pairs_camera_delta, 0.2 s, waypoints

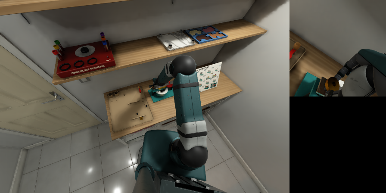R 98 -103 983, 0 53 85, -13 -84 52, 14, tips 16 28 124, 15 67 126, 7 45 63. Base. Head 10 58. Camera 963, 0 -53 -85

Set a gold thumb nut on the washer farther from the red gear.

position x=+0 y=+2 z=+3 rotation rx=+0.0 ry=-0.1 rz=+0.0 grip=-14 thumb thumb_x=+0 thumb_y=+6 thumb_z=-1 index index_x=+1 index_y=-6 index_z=-1 middle middle_x=+0 middle_y=+0 middle_z=+0 | base forward=+0 left=+0 turn_left=+0.0 | head pan=+0.1 tilt=+0.0
